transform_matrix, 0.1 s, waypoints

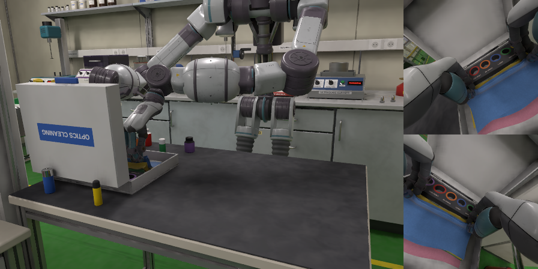R 718 -394 69, 1 0 -100, 100 -1 1, 0, tips 22 53 151, 30 72 154, 6 67 152. L 718 -206 68, 0 0 -100, -100 1 0, 0, tips 22 -52 151, 29 -70 154, 6 -68 152. Base. Camera 1510 387 377, -88 -41 -25, -42 91 -3
right matrix: 0.008 1.000 0.006 0.718 1.000 -0.008 -0.004 -0.394 -0.004 0.006 -1.000 0.069; gripper: 0.000; thumb: 0.022 0.053 0.151; index: 0.030 0.072 0.154; middle: 0.006 0.067 0.152
left matrix: -0.013 -1.000 0.003 0.718 -1.000 0.013 -0.004 -0.206 0.004 -0.003 -1.000 0.068; gripper: 0.000; thumb: 0.022 -0.052 0.151; index: 0.029 -0.070 0.154; middle: 0.006 -0.068 0.152
base: 0.000 0.000 0.000

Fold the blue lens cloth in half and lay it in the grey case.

right matrix: 0.007 1.000 0.014 0.718 1.000 -0.007 0.002 -0.394 0.002 0.014 -1.000 0.070; thumb: 0.022 0.053 0.150; index: 0.030 0.068 0.153; middle: 0.006 0.070 0.153
left matrix: -0.014 -1.000 0.016 0.717 -1.000 0.014 -0.005 -0.206 0.005 -0.016 -1.000 0.068; thumb: 0.022 -0.053 0.150; index: 0.029 -0.067 0.153; middle: 0.006 -0.071 0.153
